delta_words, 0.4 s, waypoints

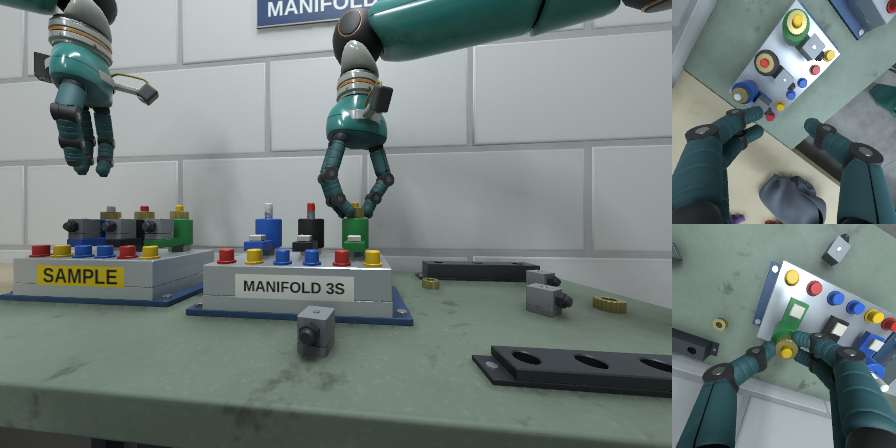R 30 -25 320, 0 100 0, -94 -1 -33, 16, tips 0 -16 146, 12 16 146, -12 17 147. L -357 -90 318, 0 100 1, 55 1 -83, 45, tips 0 31 145, 12 -31 147, -12 -31 146. Base. Head 6 0. Camera 104, 0 0 100, 100 0 0

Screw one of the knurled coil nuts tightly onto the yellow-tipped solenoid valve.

R near 1 cw 54 close 14t500514494i500490496m500486495 L away 1 close 1t500501500i500501500m500501500 B500500500 E500500
